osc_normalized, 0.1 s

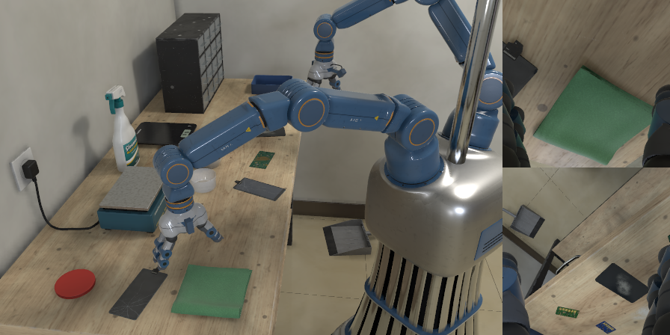R 441 79 175, 0 0 -100, 0 100 0, 115, tips 0 -72 116, 15 70 117, -15 70 117. L 149 767 69, -1 -6 -100, -13 -99 6, 115, tips 0 72 116, 15 -71 117, -15 -71 117. Camera -650 1145 784, 71 -50 -51, -59 -81 -3

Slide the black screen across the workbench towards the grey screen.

[0.000, 0.000, 0.000, 0.000, 0.000, 0.000, -1.00, 0.000, 0.000, 0.000, 0.000, 0.000, 0.000, 0.000, 0.000, 0.000, 0.009, 0.012, -0.036, 0.000, 0.000, 0.000, -1.00, 0.000, 0.000, 0.000, 0.000, 0.000, 0.000, 0.000, 0.000, 0.000]
